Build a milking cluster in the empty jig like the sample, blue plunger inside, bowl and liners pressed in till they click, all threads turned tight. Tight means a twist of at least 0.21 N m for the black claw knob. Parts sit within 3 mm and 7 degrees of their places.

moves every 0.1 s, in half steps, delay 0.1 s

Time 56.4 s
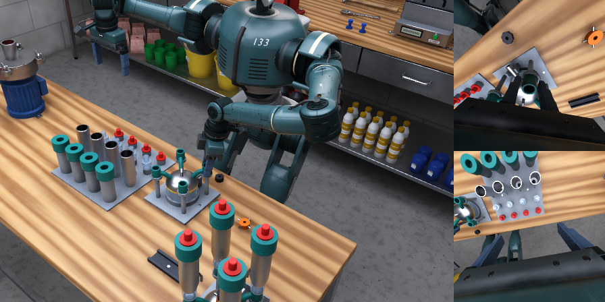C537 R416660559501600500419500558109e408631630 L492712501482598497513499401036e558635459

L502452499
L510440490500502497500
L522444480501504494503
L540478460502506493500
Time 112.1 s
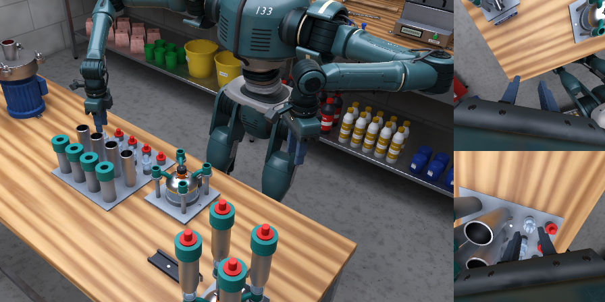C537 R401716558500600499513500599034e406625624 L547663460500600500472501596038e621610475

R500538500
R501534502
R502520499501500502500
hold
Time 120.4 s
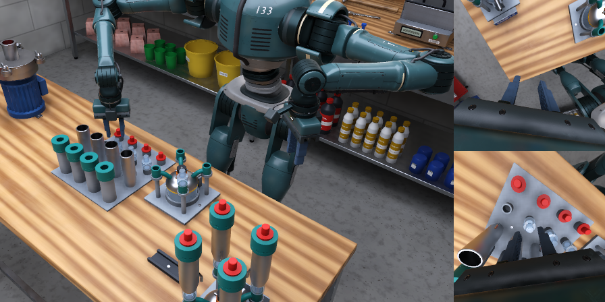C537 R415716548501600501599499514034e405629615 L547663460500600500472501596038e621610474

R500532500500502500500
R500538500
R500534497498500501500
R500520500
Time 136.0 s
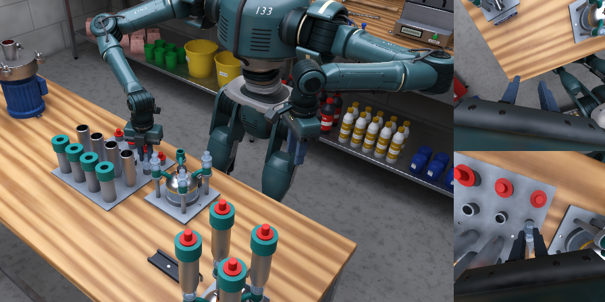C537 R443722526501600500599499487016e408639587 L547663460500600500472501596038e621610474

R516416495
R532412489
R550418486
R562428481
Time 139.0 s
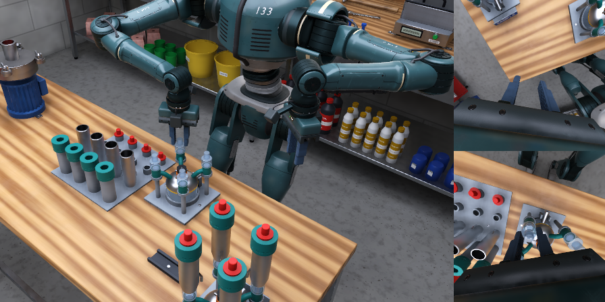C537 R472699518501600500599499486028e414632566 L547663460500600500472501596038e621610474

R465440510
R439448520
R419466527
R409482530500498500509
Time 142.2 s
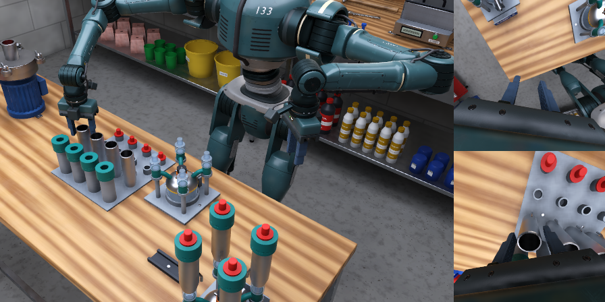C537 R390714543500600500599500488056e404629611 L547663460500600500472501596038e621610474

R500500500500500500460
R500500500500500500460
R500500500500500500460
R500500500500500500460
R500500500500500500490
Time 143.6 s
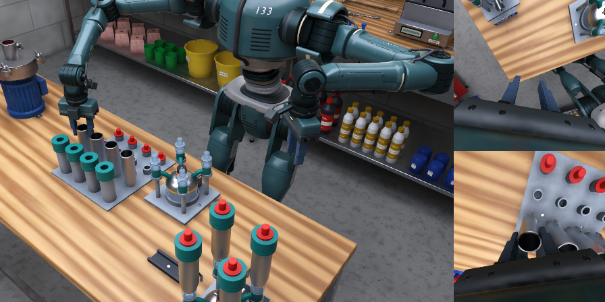C537 R390710543500600500599500488041e404626613 L547663460500600500472501596038e621610474

R505398496500486500500
R508390494500482500500
R514392492500484500500
R520394487500484500500
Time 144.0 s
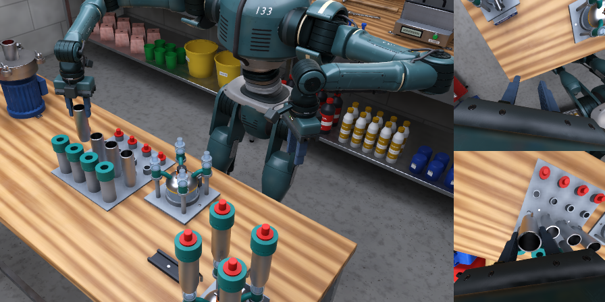C537 R392688542500600500600500498041e404620616 L547663460500600500472501596038e621610474

R528396480500484500500
R537402473500484500500
R545410467500484500500
R554420459500484500500e496470457
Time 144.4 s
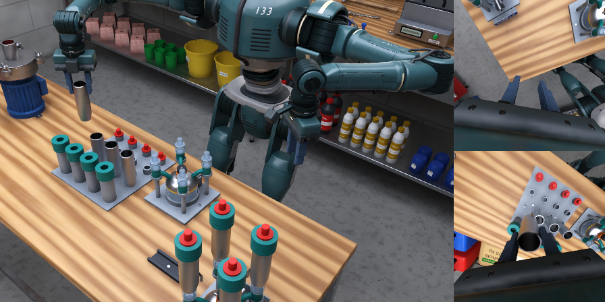C537 R397668538500600500600500509041e403616614 L547663460500600500472501596038e621610474

R565430453500484500500e497468446
R574446448500484500500e500474439
R580460443500484500500e502482432
R584472438500484500500e506486424
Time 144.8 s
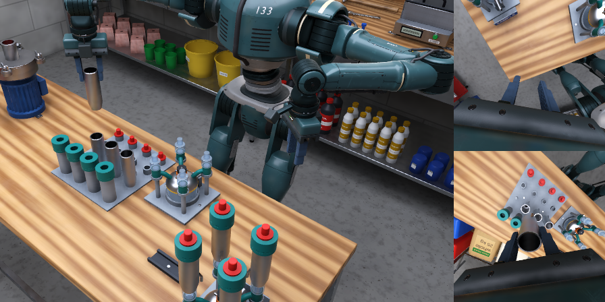C537 R411653529500600500598500521041e403610603 L547663460500600500472501596038e621610474

R585484437499482498500e512482419
R588496437500482497500
R588502437500484500500
R586510438500484500500
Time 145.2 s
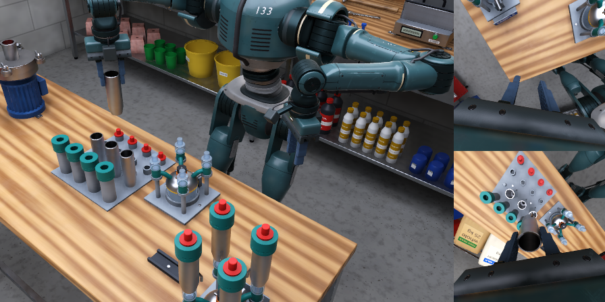C537 R430649515500600501594499534041e405606585 L547663460500600500472501596038e621610474

R585516440500484500500
R584520438499484498500
R584524438499484498500
R585528440500484500500
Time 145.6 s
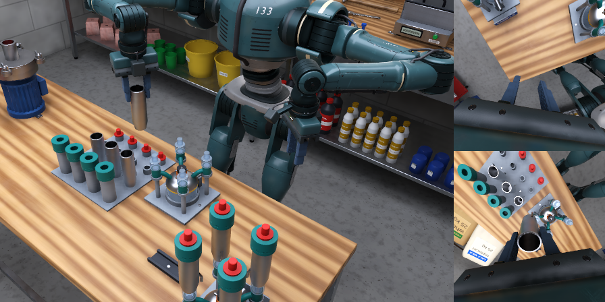C537 R451653500501600501589499546041e414608562 L547663460500600499472501596038e621610474

R583532441498484501500
R581536441498484501500
R577540446500484500500
R562538456499486498500
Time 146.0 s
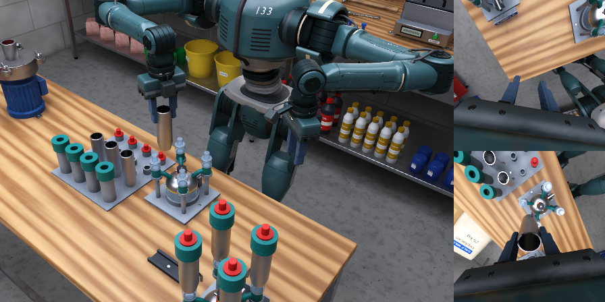C537 R469661487500600501582500557041e427611546 L547663460500600499472501596038e621610474

R542536469499490498500
R520522484
hold
hold
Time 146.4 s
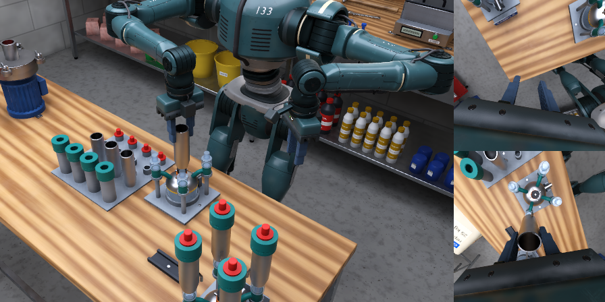C537 R478667482500600501579499562041e432614542 L547663459500600500472501596038e621610474

hold
hold
hold
R497510500
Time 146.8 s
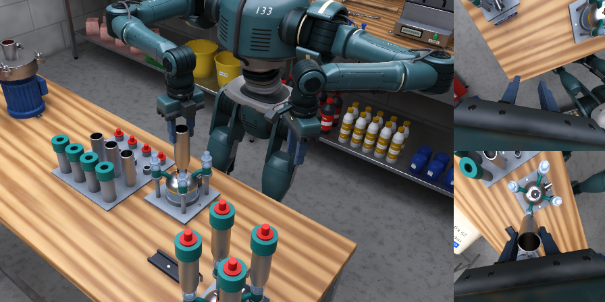C537 R477667482500600501579499561041e432614542 L547663459500600500472501596038e621610474

R497520500
R499526498501500502500
R500528500
R501528502
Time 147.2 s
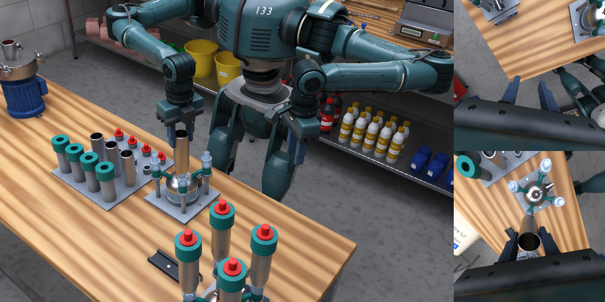C537 R477672481500600501579500561041e432615542 L547663460500600500472501596038e621610474

R500524500
R500512500
hold
R500500500
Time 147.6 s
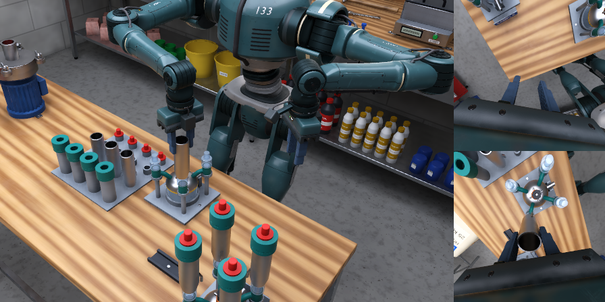C537 R477676481500600501579500561041e432618542 L547663460500600500472501596038e621610474

hold
hold
R500502500500500500510
hold
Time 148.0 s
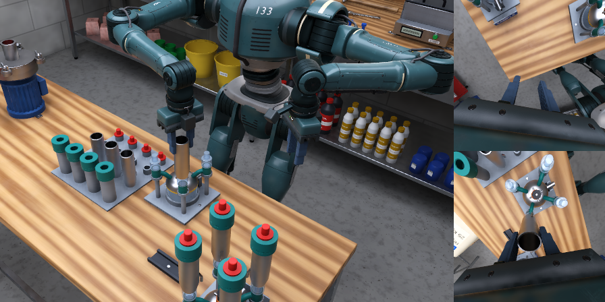C537 R477676481500600501579499561045e432618542 L547663460500600500472501596038e621610474

hold
hold
R500496500
R500474500
R498446501
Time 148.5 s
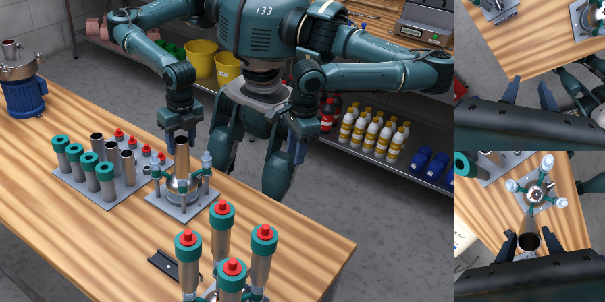C537 R477676481500600501579499561051e432617542 L547663460500600500472501596038e621610474

R489426509
R475422520
R449446536
R428476550
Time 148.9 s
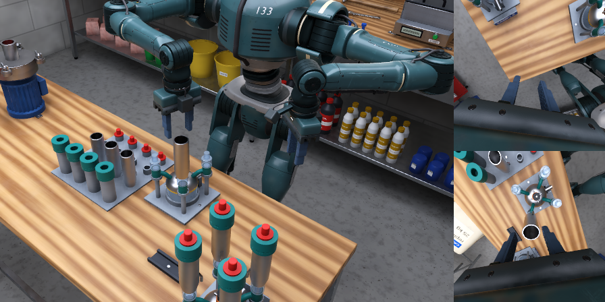C537 R473660484500600501579500562051e427610547 L547663459500600500472501596038e621610474

R417504559
R415520560500500500503
R419532559
R421538558e453514579
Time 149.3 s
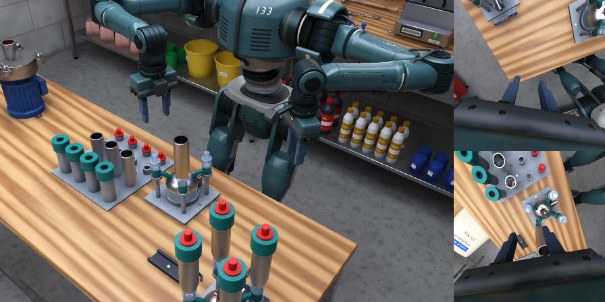C537 R457661495500600500579500561054e417611559 L547663460500600500472500596038e621610475

R420540557
R421542555
R423548554
R424550553500500500500
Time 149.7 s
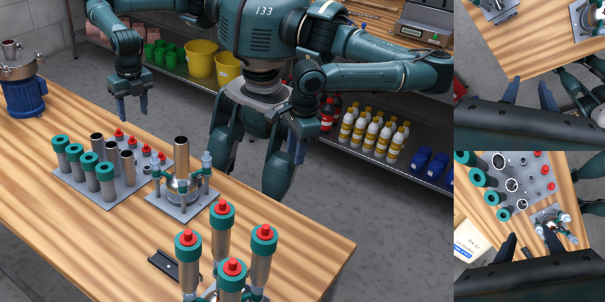C537 R440670508500600501579500561054e407615576 L547663460500600500472500596038e621610475

R426552554
R424552553
R426554552
R429558549
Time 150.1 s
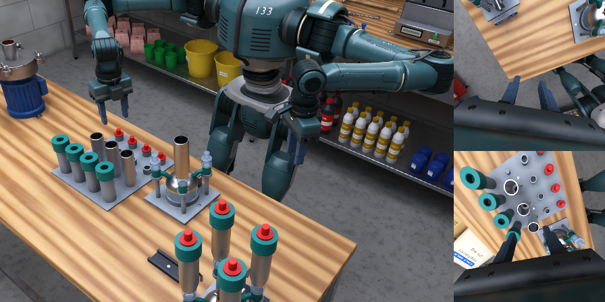C537 R423681519500600500579500562054e403620592 L547663460500600500472501596038e621610475

R431564548
R438566544
R452562533
R471552521e502510512
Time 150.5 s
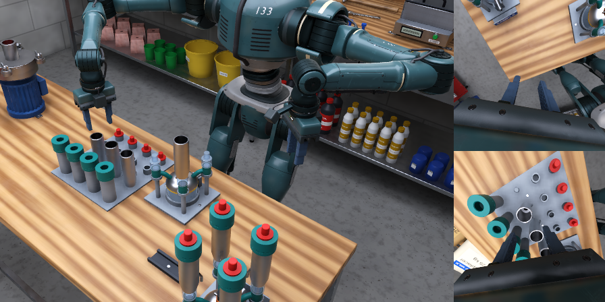C537 R408695530500600500579499561054e403624604 L547663460500600500472501596038e621610475

R486530508e501502507
Re500500500
R500500500
hold
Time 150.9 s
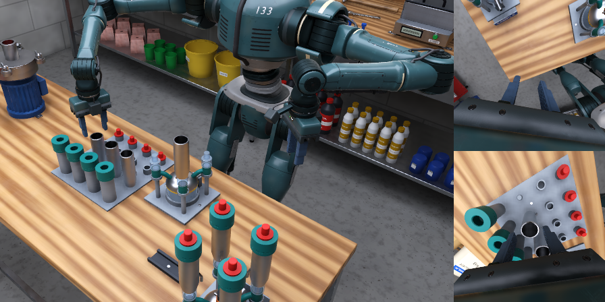C537 R404702533500600500579500561054e403626605 L547663460500600500472501596038e621610474

R500502500
R502512499
R503526500499500498500
R503534500
R500538500
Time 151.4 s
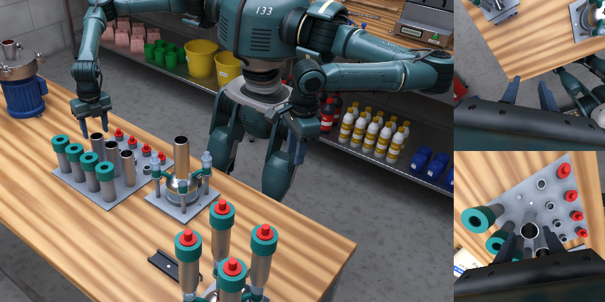C537 R404705533501600500579500561054e403627605 L547663460500600500472501596038e621610475

R500536500
R500530500
R500518500
hold
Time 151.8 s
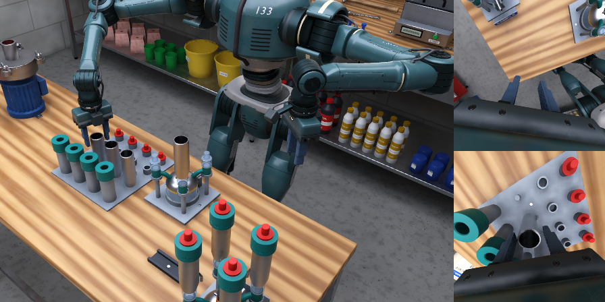C537 R404713533501600500579499561054e404630603 L547663460500600500472501596038e621610474

hold
R500500500500500500460
R500500500500500500460
R500500500500500500460
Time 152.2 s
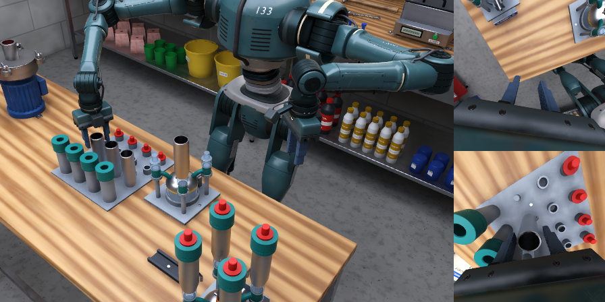C537 R404713533501600500579500561051e404630603 L547663460500600500472501596038e621610475

R500500500500500500460
R500500500500500500490
R500500500500500500490
R500500500500500500490
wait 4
R500474500
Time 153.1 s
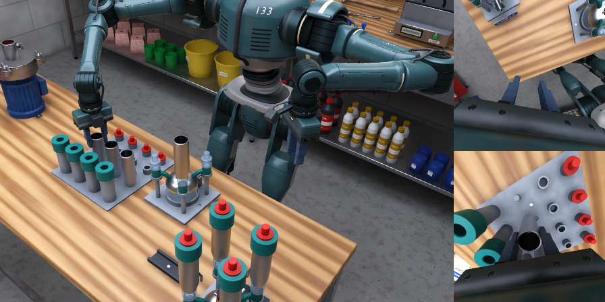C537 R404713533501600500579499561040e404630603 L547663460500600500472501596038e621610474

R501450502500498500500
R512438508500486500500
R525440516500470500500
R536446522500464500500
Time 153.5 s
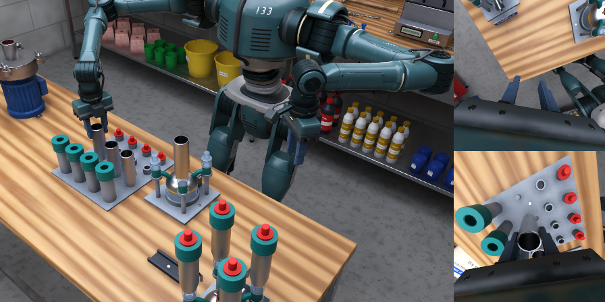C537 R406703534501600500574500567040e404627606 L547663460500600500472501596038e621610475

R544454526500464500500
R550462527500464500500
R553464527500464500500
R556468525502464499500e501486517
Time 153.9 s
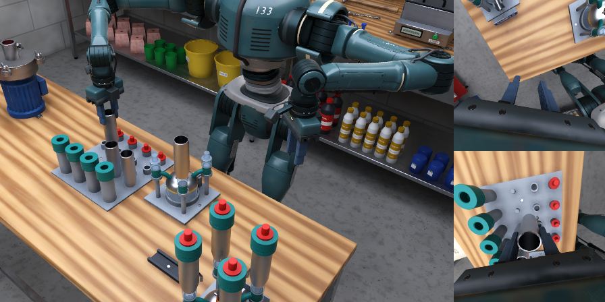C537 R416694540500600500552500585040e404623612 L547663460500600500472501596038e621610475

R556468522502462499500e500484510
R558470518500462500500e499486506
R559470516500464500500
R561470515500464500500
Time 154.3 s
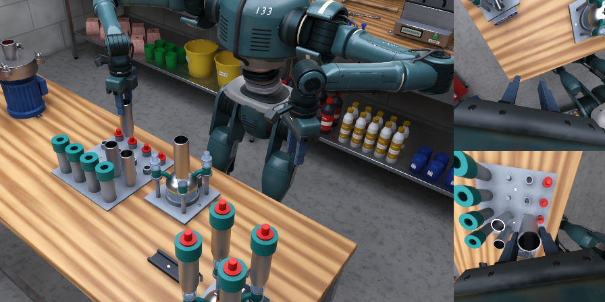C537 R430686545500600500523500597040e404620615 L547663460500600500472500596038e621611475

R562470510500464500500
R562472504502464499500
R562472501502464499500
R563472498500464500500
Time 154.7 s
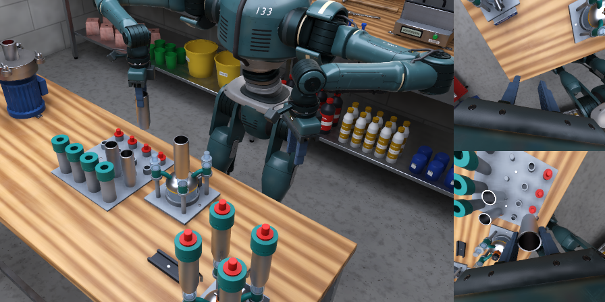C537 R442681546501600501499499600040e403619612 L547663460500600500472501596038e621610474

R562472494500464500500
R562474488500464500500
R562476484500464500500
R559474478499464498500
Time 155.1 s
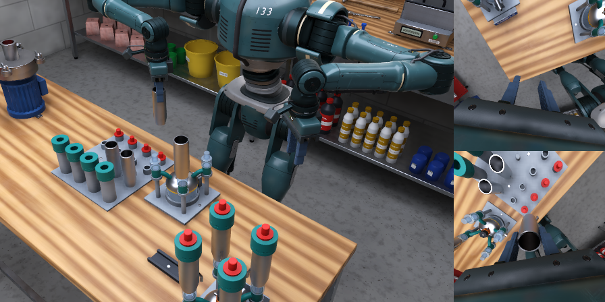C537 R456675545500600500471500596040e403617601 L547663460500600500472501596038e621610474

R558474474499462498500
R557476469500462500500e518484417
R555478463500464500500e520480420
R551480459500464500500
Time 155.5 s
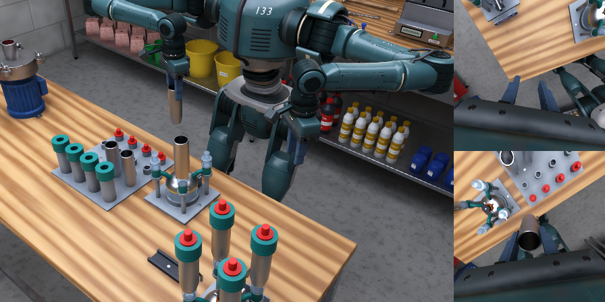C537 R470669538500600500442500582040e406614579 L547663460500600499472501596038e621610474

R549482458502464499500
R546482452500464500500
R544484449499464498500
R540484447499464498500
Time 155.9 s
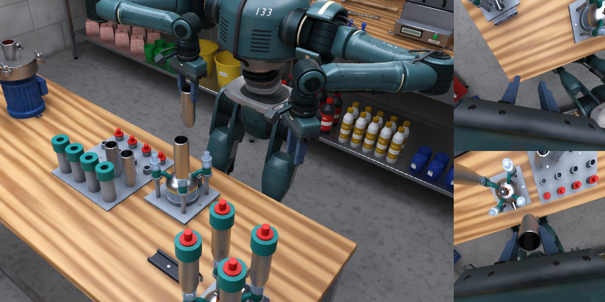C537 R479666529500600501424500565040e412612567 L547663460500600499472501596038e621611474

R539486446500464500500
R536490443500464500500
R532492441500464500500
R528496439497464500500
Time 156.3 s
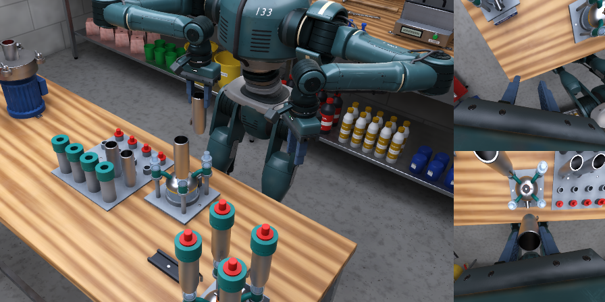C537 R488663515500600501408500539040e422611552 L547663459500600500472501596038e621611474

R525502439497464500500
R520512445500466500500
R515520458500470500500
R507514477500482500500
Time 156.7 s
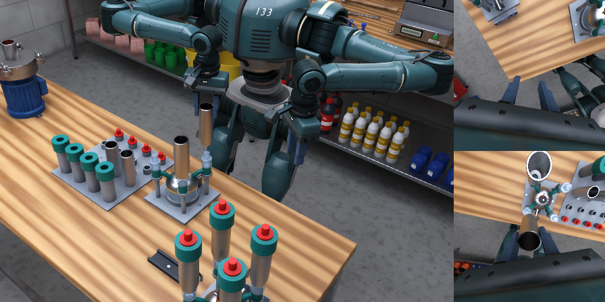C537 R493666503501600501401500514040e429613544 L547663459500600500472501596038e621611474

hold
hold
hold
hold
hold
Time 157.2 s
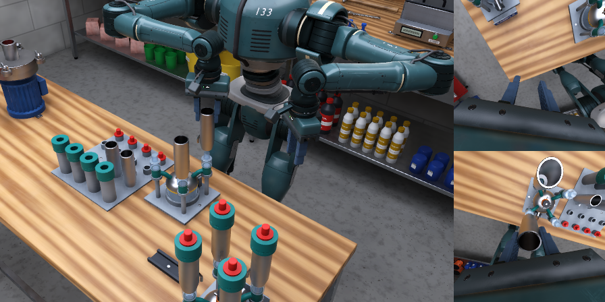C537 R493667503501600501401500512040e430614544 L547663460500600500472501596038e621611474

R500506500500486500500
R500516500500472500500
R500526500500476500500
R500530500500488500500
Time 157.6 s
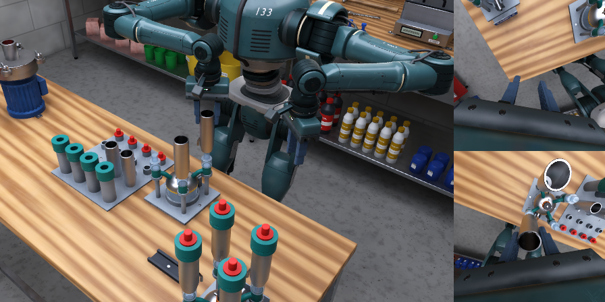C537 R493670503500600501400500498040e430616544 L547663460500600500472501596038e621611475

R500532500
R500530500
R500518500
hold
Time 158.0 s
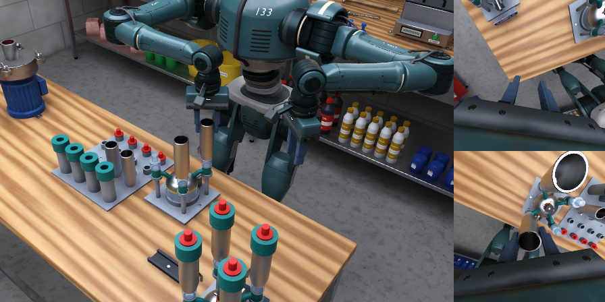C537 R493676502500600501400500496040e430619544 L547663460500600500472501596038e621611474

hold
R500502500500500500512
hold
hold
hold
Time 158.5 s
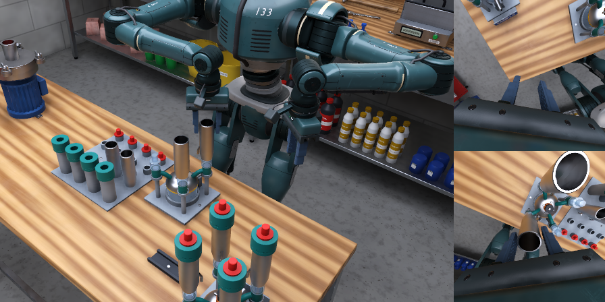C537 R493676502500600501400500496052e430619544 L547663460500600500472501596038e621611475

R500484500
R500458500
R493434503
R479420506500502500500
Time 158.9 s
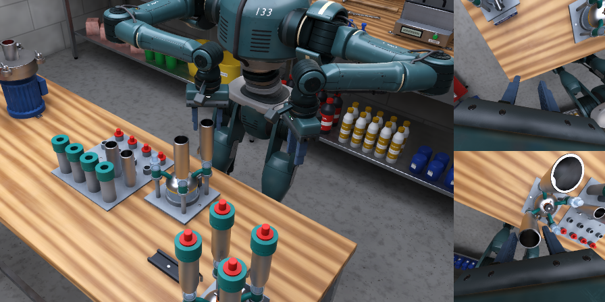C537 R493670502500600501400500496052e429615544 L547663460500600500472501596038e621611474

R456432512500504500500
R427466520500506500500e449476554
R406500527500506500500e438496570
R400522526500504500500
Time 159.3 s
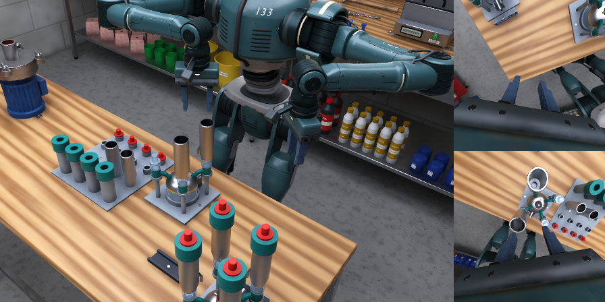C537 R481659506501600500400501499052e420610555 L547663459500600500472501596038e621610475

R403536526500504500503
R406542527500506500500
R408550525500506500500
R409552524501506502500
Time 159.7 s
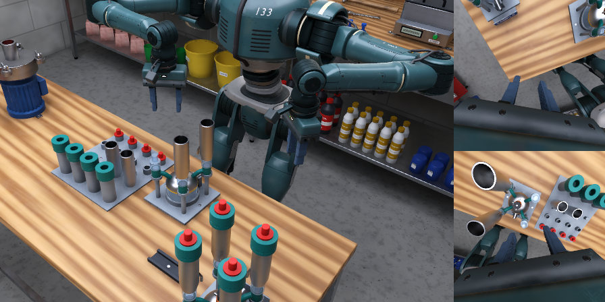C537 R462666511501600500400501503055e411614567 L547663460500600500472500596038e621611475

R412556524501504502500
R414558523500504500500
R414560523500506500500
R415562522498506501500
